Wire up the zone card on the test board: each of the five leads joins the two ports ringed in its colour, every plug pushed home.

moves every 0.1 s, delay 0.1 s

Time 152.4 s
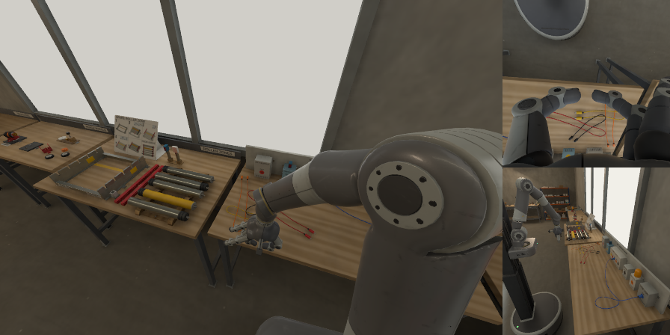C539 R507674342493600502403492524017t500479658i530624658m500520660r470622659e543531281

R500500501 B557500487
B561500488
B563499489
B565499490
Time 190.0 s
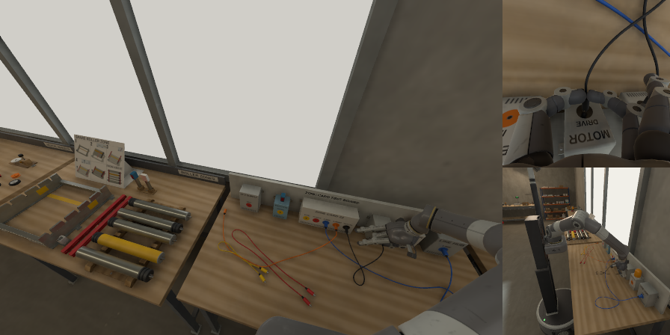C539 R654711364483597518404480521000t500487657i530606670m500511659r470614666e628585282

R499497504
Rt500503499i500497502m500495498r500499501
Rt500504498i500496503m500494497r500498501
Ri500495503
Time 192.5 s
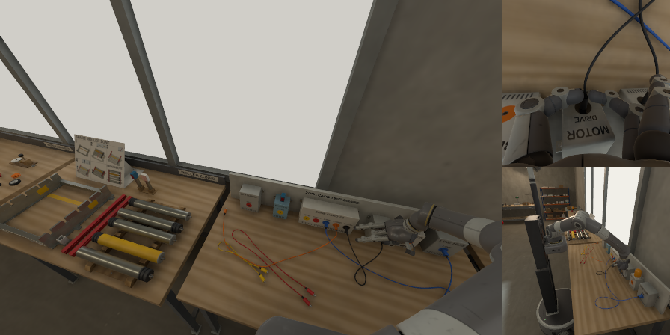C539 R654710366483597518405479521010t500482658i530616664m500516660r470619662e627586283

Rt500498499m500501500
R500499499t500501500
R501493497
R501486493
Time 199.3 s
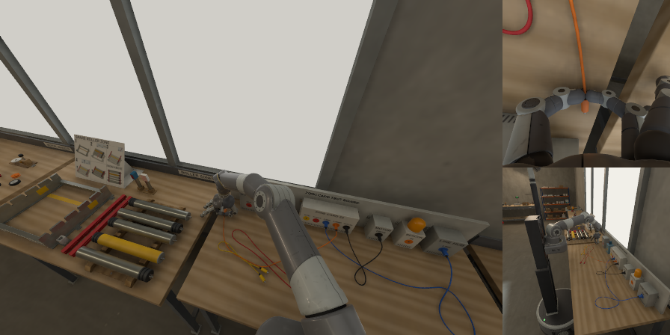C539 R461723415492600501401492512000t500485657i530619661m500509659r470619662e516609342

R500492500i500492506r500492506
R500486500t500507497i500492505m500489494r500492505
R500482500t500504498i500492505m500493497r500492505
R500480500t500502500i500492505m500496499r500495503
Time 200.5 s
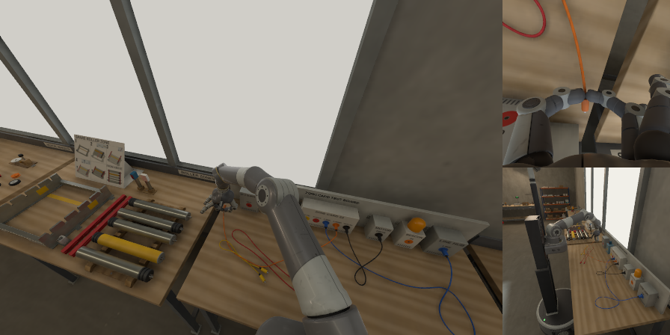C539 R461712414492600501401492512001t500486658i530612666m500510660r470612666e518601341

R521483482
R534486478500501501500
R547490477
R556493477500501501500
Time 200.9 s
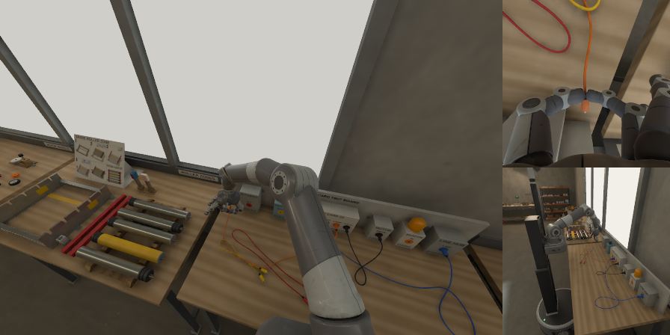C539 R472706405491600502401491513001t500486658i530613666m500510660r470613666e528587339

R559494478500501501500
R560496478500501501500
R561497479500501501500
R562498479
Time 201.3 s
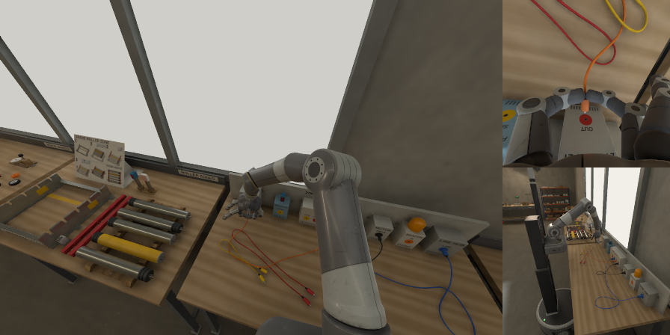C539 R498704395490599503402489514001t500486658i530613666m500510660r470613666e546572333

R562499480500501501500
R562499480
R562499480
R561500480500501500500
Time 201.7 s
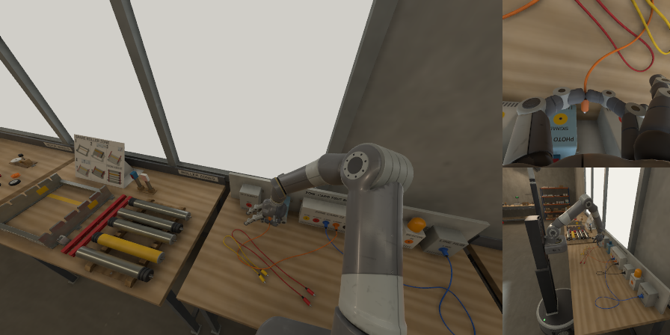C539 R526703386488599504402488515001t500486658i530613666m500510660r470613666e563563324

R561501481500501501500
R562501481500501501500
R562500481
R561501481500501500500
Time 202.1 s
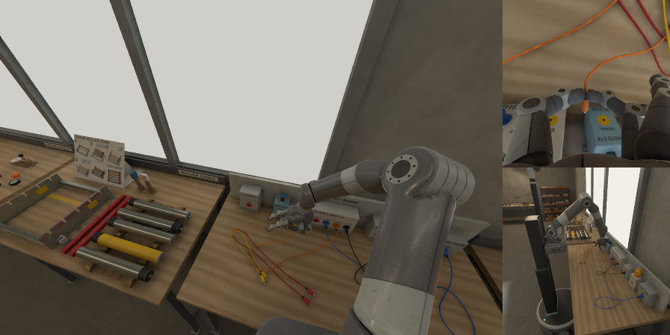C539 R553703378487599505402486516001t500486658i530613666m500510660r470613666e580560314

R561502481500501501500
R562502482500501501500
R562501482
R562501482501501500500e533507472
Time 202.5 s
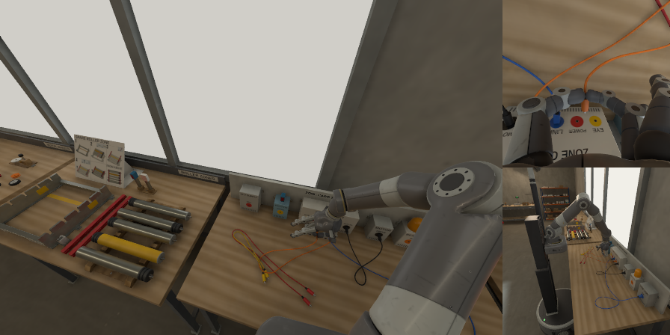C539 R580704369485599506403484517001t500486658i530613666m500510660r470613666e595560303

R562502482501501501500
R562503482500501501500
R563503483500501500500
R561502483501501500500
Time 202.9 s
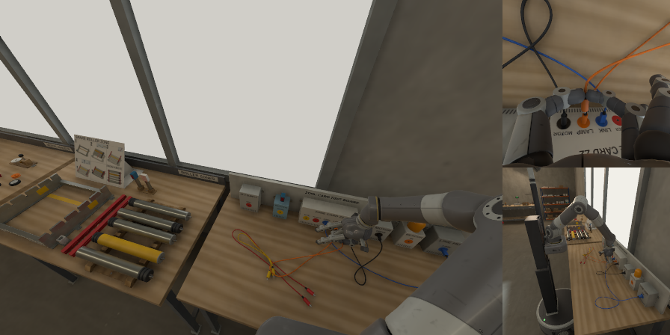C539 R608705361484598507403483518001t500486658i530613666m500510660r470613666e609564291

R562502483501501501500
R563503484
R563504485500501500500
R562504485501502500500
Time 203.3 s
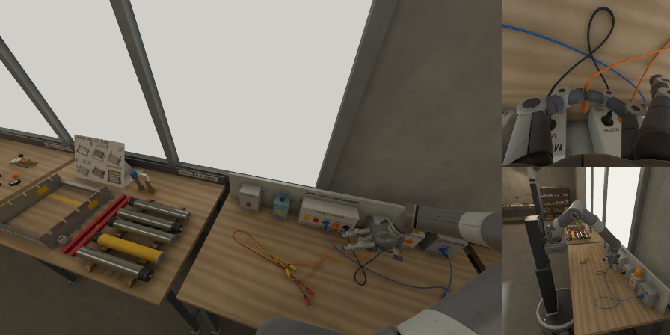C539 R636706354483598508404481519001t500486658i530613666m500510660r470613666e620571280

R562504486501502500500
R561505487
R557506490501501500500
R552506493501501501500
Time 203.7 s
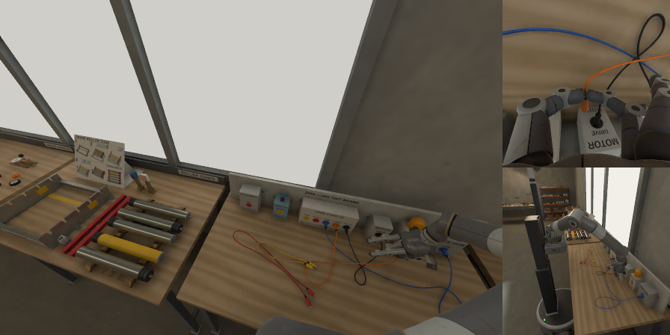C539 R663708348482598510404480520001t500486658i530613666m500510660r470613666e628582275

R543506498
R534507503
R523508509500501499500
R513507512
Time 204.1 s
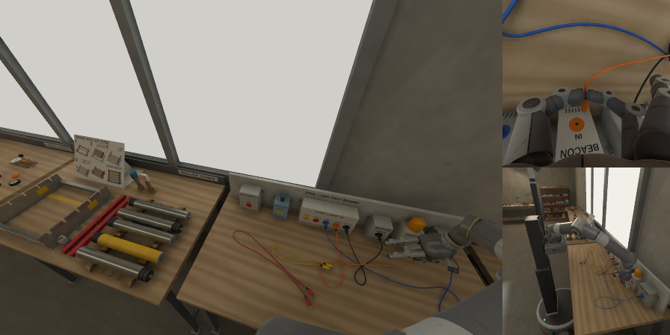C539 R681711347480597511405478521001t500486658i530613666m500510660r470613666e633596277

R505505508
hold
R500499500
hold
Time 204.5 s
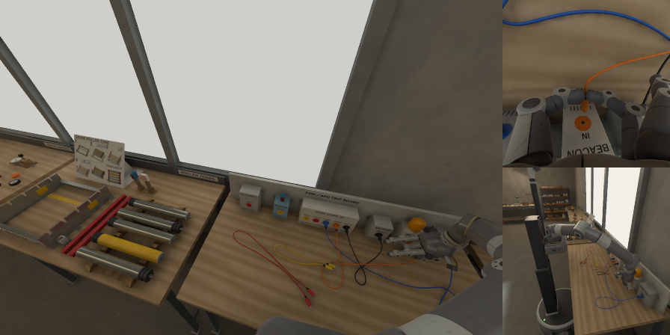C539 R683713350481598511405479522001t500486658i530613666m500510660r470613666e633601281

hold
hold
R502496505
R505494510
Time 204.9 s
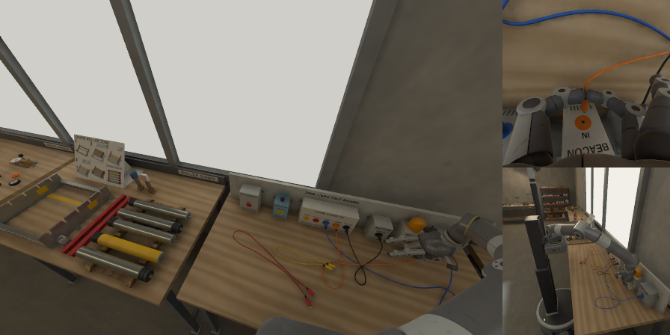C539 R684713350481598511405479522001t500486658i530613666m500510660r470613666e633601281

R504496510
R503499508
R502500506500499499500
R501500505
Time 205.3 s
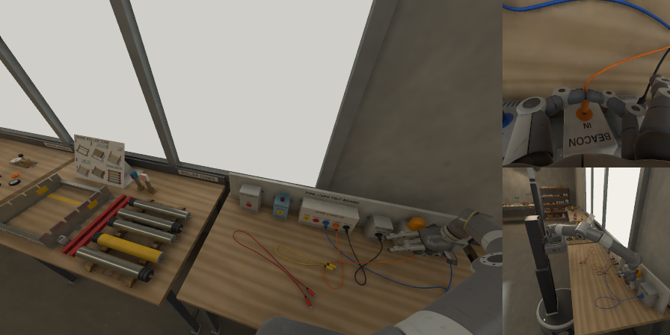C539 R685711355481598511405479521001t500486658i530613666m500510660r470613666e632604285

R499498504500500500500
R499497504m500495497r500501500
R499497503t500504498i500499501m500494497r500499501
Ri500498502m500493497r500498502
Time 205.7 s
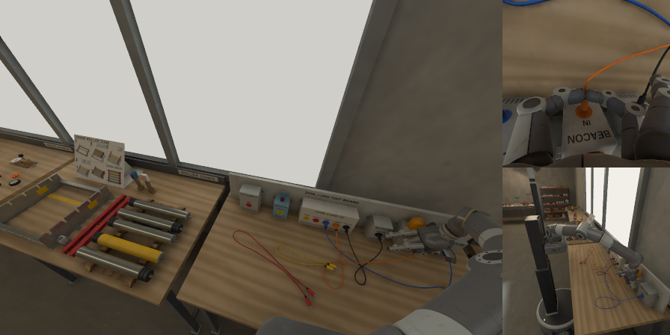C539 R685711356481598510405479521000t500486658i530613666m500509660r470614666e632604286

Rt500505497i500496503m500492496r500496503
Rt500506497i500496503m500491495r500495503
Ri500495503
R499499503t500507496i500496502m500490494r500496503
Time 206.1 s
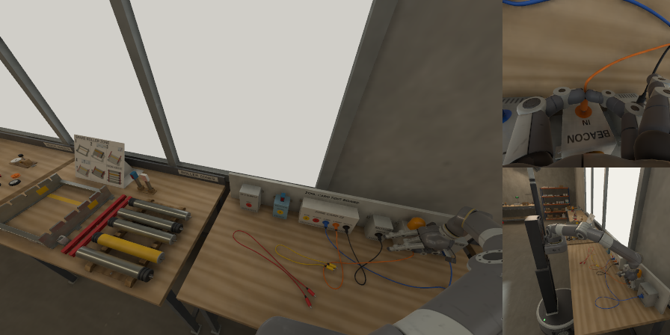C539 R685711356481598510405479521000t500486658i530609669m500509660r470609669e632604286

R499499505i500496502m500489494r500496502
R500498506t500508495i500496502m500488493r500495503
R501498508i500495503
R501498510t500509495i500495503m500487492r500496502
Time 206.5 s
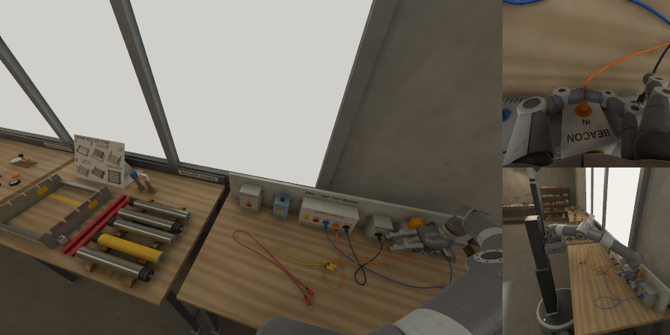C539 R685710356481598510405479522000t500486658i530604671m500509660r470604672e632605287

R501498511i500495503m500486492r500495502
R501498509t500510494i500495502m500485491r500494503
hold
Ri500497501r500496502
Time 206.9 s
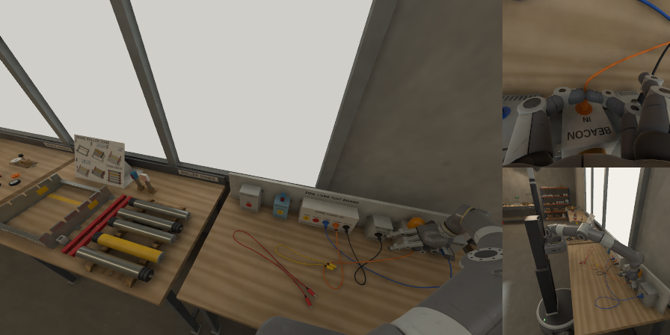C539 R686710358481598510405479522000t500486658i530598675m500509660r470598675e632606289

hold
Ri500498501
R500498504
R499499501i500499501m500485491
R499499501t500506496i500507497m500491494r500507497
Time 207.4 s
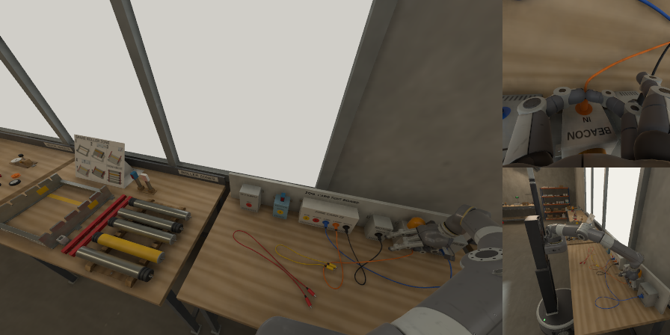C539 R686710358481598510405479522000t500486658i530595676m500509660r470595676e632606289

Rt500498498i500517491m500502497r500517491
Rt500493500i500526483m500509499r500525484
Rt500492500i500522484m500511500r500522485
R500499501t500493501i500514489r500514489
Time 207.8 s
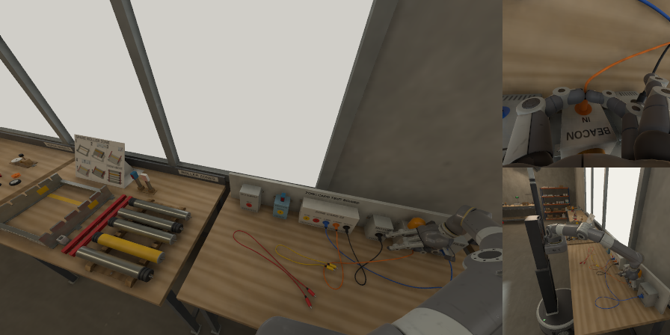C539 R685710357481598510405479521003t500484657i530610668m500511658r470610668e632605288

Rt500494500m500504501
Rt500498500
R500499500
R501492498t500501500
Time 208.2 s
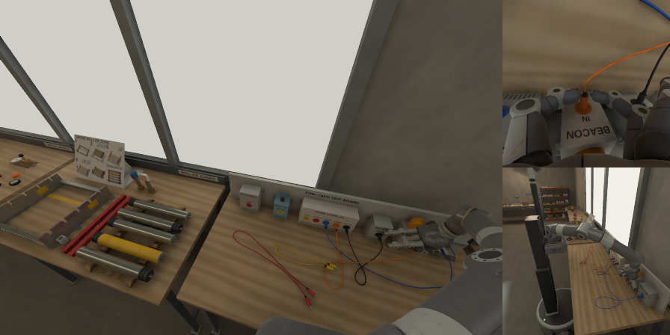C539 R685710357481598511404479521018t500478658i530624657m500519660r470624657e632605288

R501485495
R497482489
R492483484500502500500
R483484481500508500500e499465473
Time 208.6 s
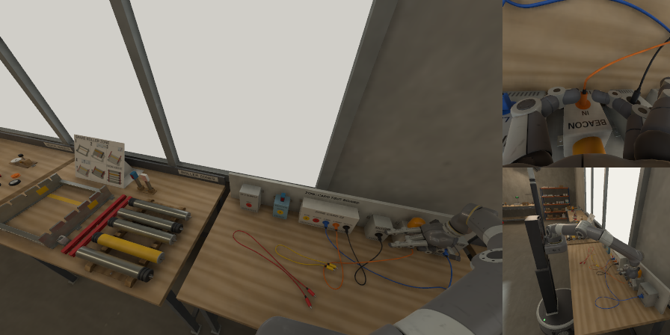C539 R685705355481598511404480521017t500478657i530624657m500519660r470624657e632600285

R473485479499513500500
R464485481499518499500
R458485486499522499500
R452485489498524500500
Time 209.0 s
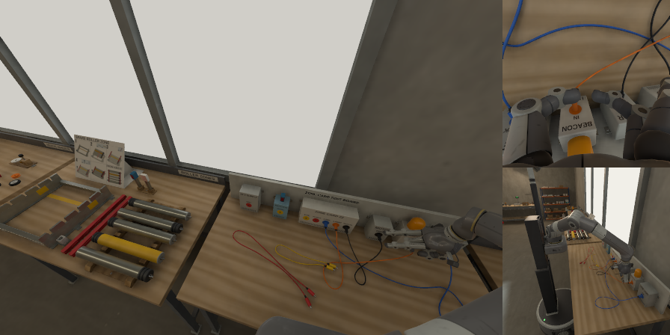C539 R674698347485598513410481539017t500478657i530624657m500519660r470624657e628581273

R445485491498528501500
R440484495498531500500
R437484498498531500500
R437485501498531501500
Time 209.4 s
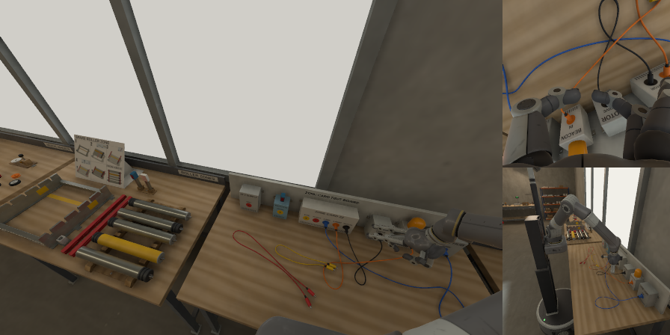C539 R651691343493598516434483574017t500479657i530624657m500519660r470624657e613559271

R439487503497531501500
R440487505497531501500
R440486507498531501500
R441487507498531502500
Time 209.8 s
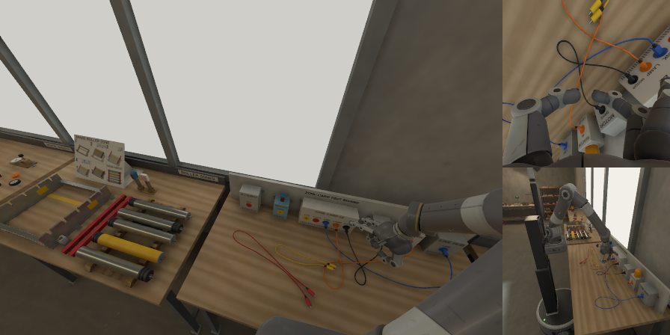C539 R624685344500599515476486596017t500479657i530624657m500519660r470624657e591543277

R441488506498531502500
R442488505498530502500
R442488503498530502500
R444489502498530502500
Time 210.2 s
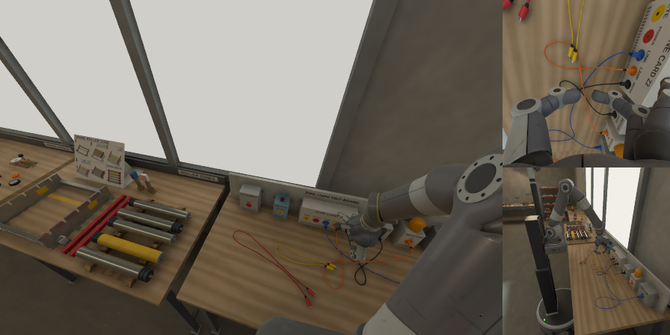C539 R598679347505599511523488596017t500479657i530624657m500519660r470624657e570535281

R450490501498528502500
R457492500499525502500
R464494499499520502500
R473495499499514502500
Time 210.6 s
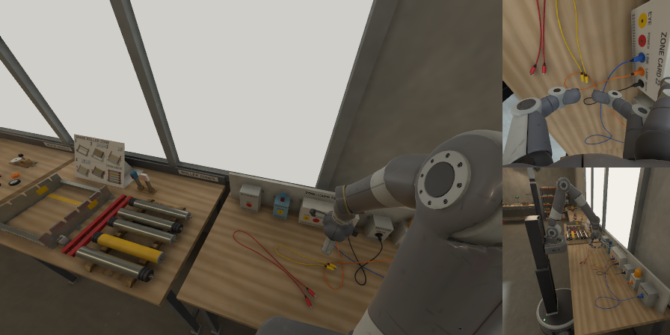C539 R576675347506600507562491578017t500479657i530624657m500519660r470624657e556531280

R486497500
hold
R500500500500500500500
hold
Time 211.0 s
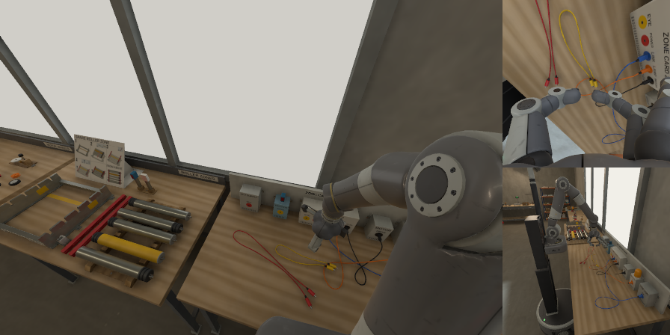C539 R568674347506600505571492570017t500479657i530624657m500519660r470624657e553531279

hold
B498500500
B489500500
B474500500
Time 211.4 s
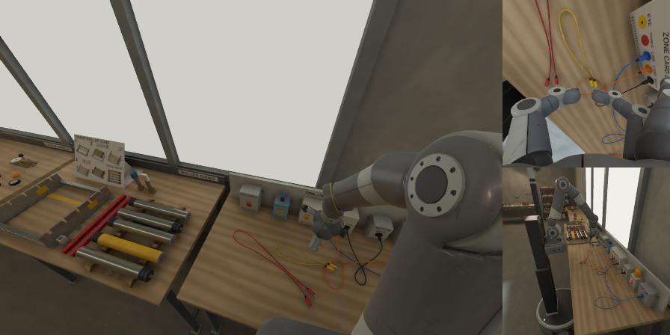C539 R568674347506600505572492569017t500479657i530624657m500519660r470624657e553531278

B461500500
B456500499
B459500499
B471500500
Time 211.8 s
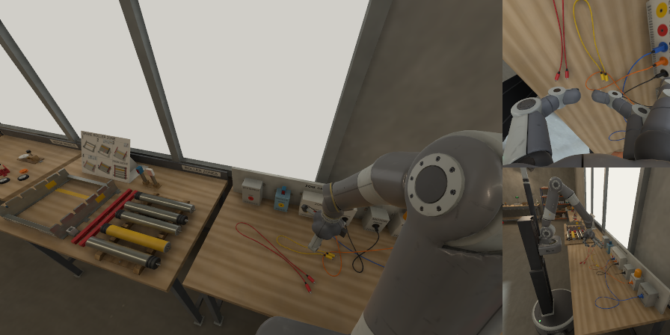C539 R568673347506600505572492569017t500479657i530624657m500519660r470624657e553531279

B488500500
hold
hold
hold
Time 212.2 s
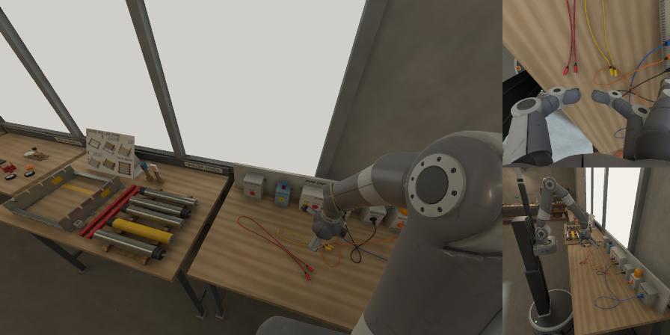C539 R568674347506600506572492569017t500479657i530624657m500519660r470624657e553531279

hold
hold
hold
hold
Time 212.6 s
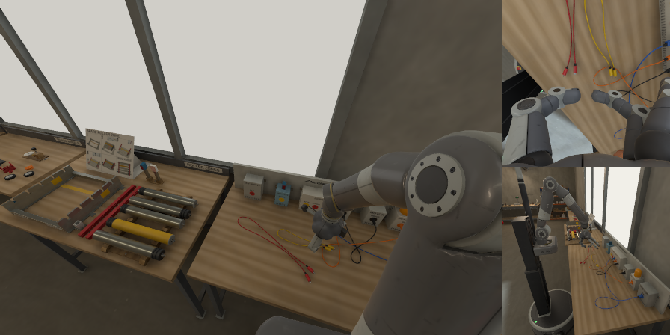C539 R568674347506600505571492569017t500479657i530624657m500519660r470624657e553531279

hold
R499506497500499500500
R499514494500498500500
R499523492500498500500
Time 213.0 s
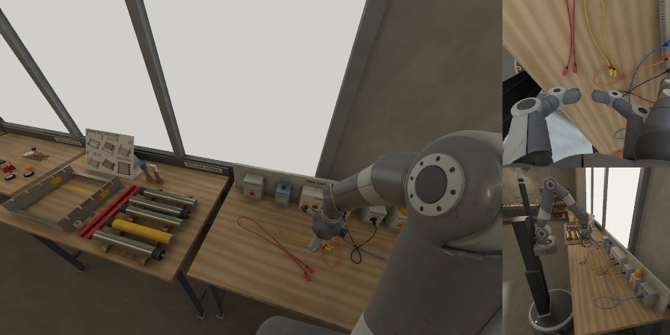C539 R568675347506600505571492570017t500479657i530624657m500519660r470624657e553531279

R498529491500497500500
R498534491500497500500
R498536490500497500500
R498534491501497500500
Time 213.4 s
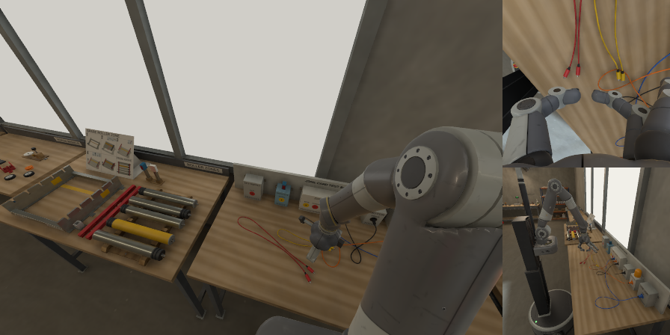C539 R567687343506600505568492573017t500479657i530624657m500519660r470624657e556534288

R499530493501498500500
R499524495
R500518497500499500500
R500510499
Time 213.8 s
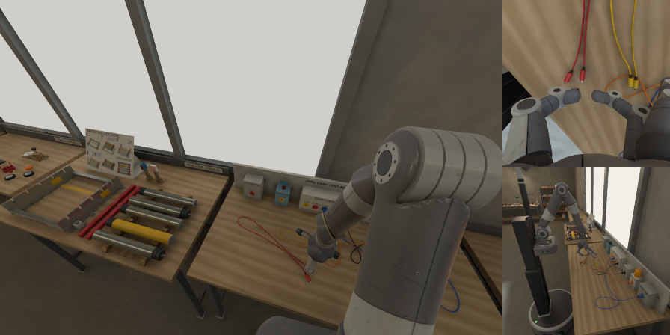C539 R567701340505600506566492575017t500479657i530624657m500519660r470624657e557540299

hold
hold
hold
R496513506500504500500
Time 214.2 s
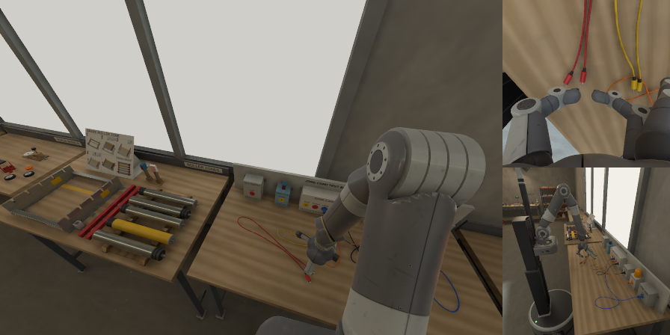C539 R567703339505600506565492575017t500479657i530624657m500519660r470624657e558542302

R493526511500507500500
R492533511500507500500
R495533508501506500500
R498527503501504500500
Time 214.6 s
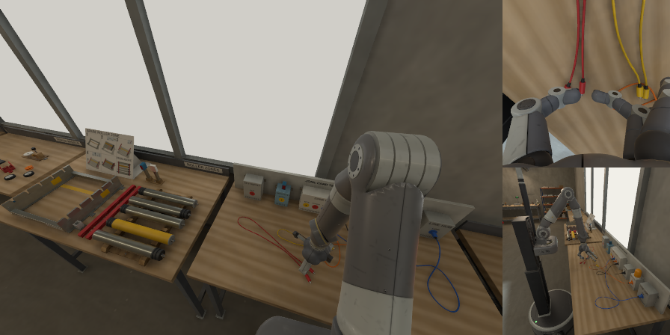C539 R564713343505600505571493570017t500479657i530624657m500519660r470624657e555549312

R499519501
R500512500
R500507500
R500504499
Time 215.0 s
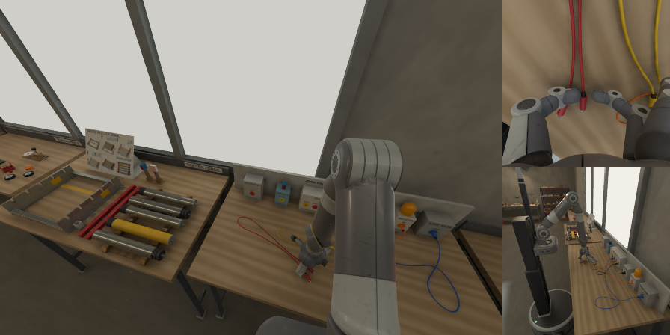C539 R564722344506600505574492567017t500479657i530624657m500519660r470624657e553557320

R500502500t500500501
hold
hold
Rt500503501m500496500
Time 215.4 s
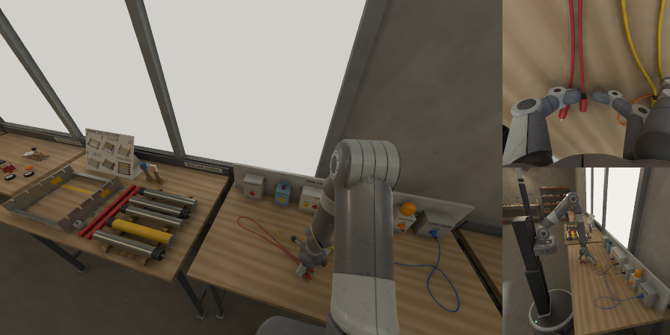C539 R564723344505600505574492567016t500479657i530624657m500519660r470624657e553557321

Rt500504501m500495500
Rm500495500
Rt500499501m500495500
R501502501m500495500
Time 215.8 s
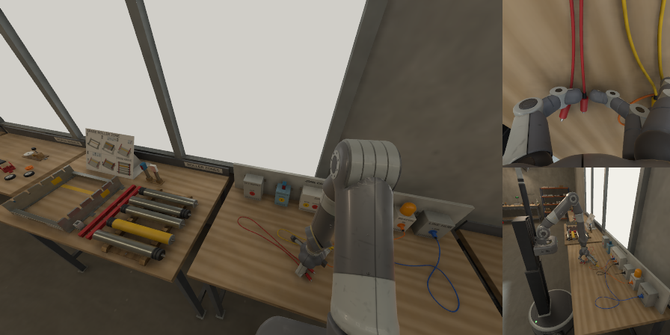C539 R563723344505600505574493567010t500481658i530624657m500515660r470624657e554557321

Rt500498500m500495500
Rm500495500
Rm500495500
Rm500495500
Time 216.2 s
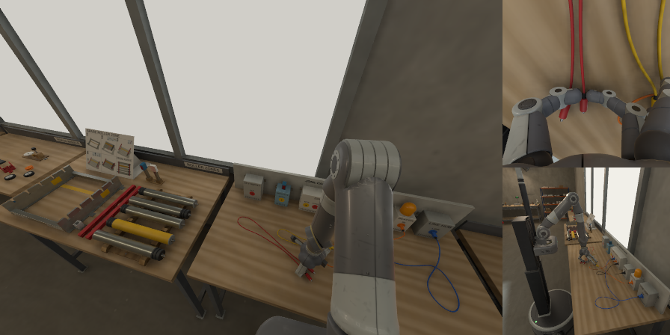C539 R564723344505600505574492567005t500481657i530624657m500509660r470624657e554557321

Rm500498500
Rt500504500i500498502m500495497r500498502
Rt500508498i500493506m500490494r500493506
R500501500t500510496m500486491
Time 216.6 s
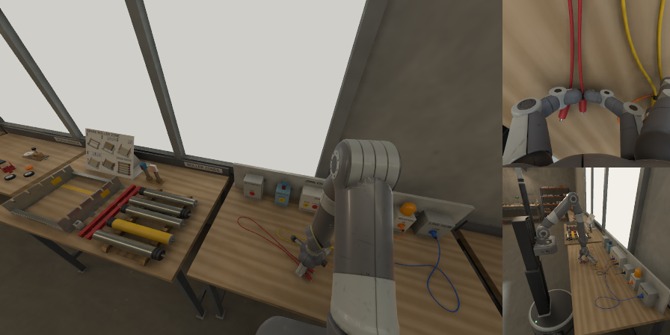C539 R564723344505600505574492567003t500480657i530624657m500506660r470624657e553557321

R501498501t500508497i500492506m500489493r500492506
R501494501t500506498i500492506m500492496r500492506
R500488500t500504499i500492506m500496498r500492506
R500482500t500504499i500493505r500494504
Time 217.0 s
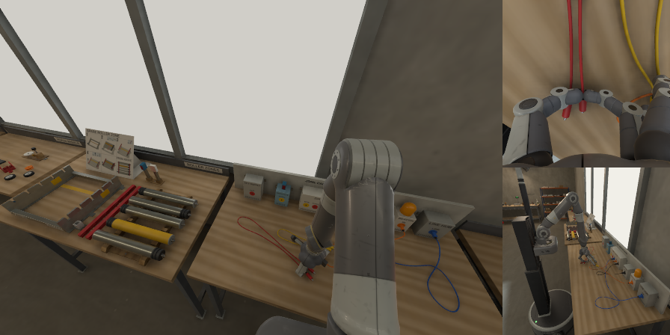C539 R564722344505600506574492567000t500482657i530615664m500505660r470615665e553556320

R500480500m500495497
R500481499r500498501
R500489500i500498501r500497502
Ri500498501
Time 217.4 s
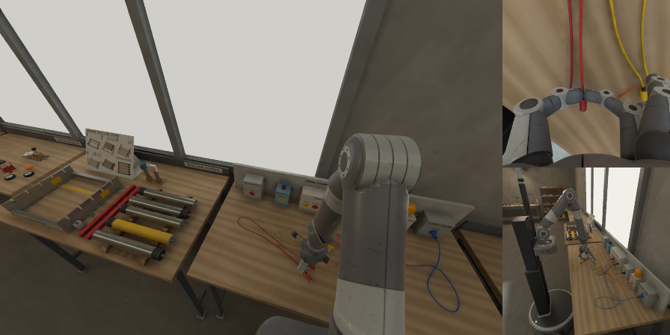C539 R563714344506600506574492567000t500482658i530609669m500506660r470609669e553550313

hold
Ri500498501r500498501
hold
R500498500
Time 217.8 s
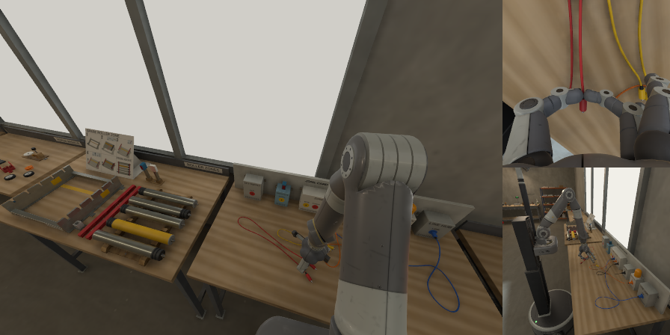C539 R564713344506600506574492567000t500482658i530606670m500506660r470606671e554549313

R501489502500498500500
R503479505499494500500
R506479513498482501500
R508485521496469502500
